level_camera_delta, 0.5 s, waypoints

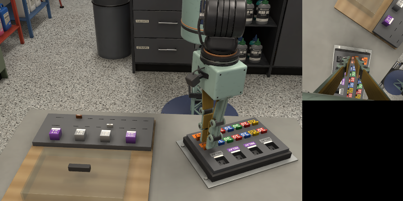R 158 582 705, 0 100 0, -36 0 93, 20. Base. Camera 659, 0 55 84, 100 0 0

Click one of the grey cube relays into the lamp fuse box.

R399463518500515500519 B500500500
